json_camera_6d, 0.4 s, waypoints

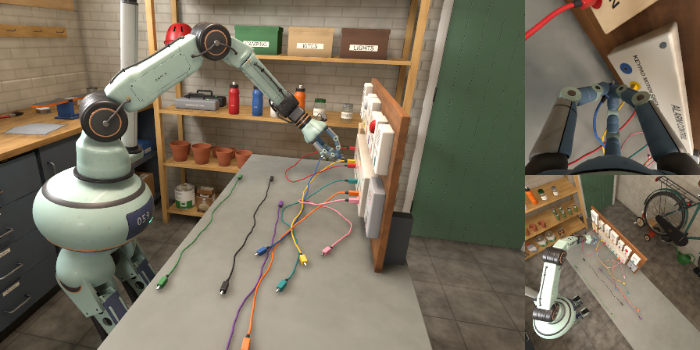R 266 -81 1257, 73 68 5, 10 -4 -99, 2, tips 0 -13 146, 1 0 145, -11 7 146. Base. Camera 477, 3 -93 -36
{"arm": {"position": [0.266, -0.081, 1.257], "rotation": [0.673, -0.733, 0.097, 0.101, -0.039, -0.994], "gripper": 0.002, "thumb": [0.000, -0.013, 0.146], "index": [0.001, 0.000, 0.145], "middle": [-0.011, 0.007, 0.146]}, "base": [0.000, 0.000, 0.000]}

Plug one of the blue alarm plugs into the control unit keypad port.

{"arm": {"position": [0.270, -0.079, 1.257], "rotation": [0.668, -0.738, 0.095, 0.099, -0.038, -0.994], "gripper": 0.000, "thumb": [0.000, -0.006, 0.142], "index": [-0.008, -0.005, 0.139], "middle": [-0.001, 0.000, 0.141]}, "base": [0.000, 0.000, 0.000]}
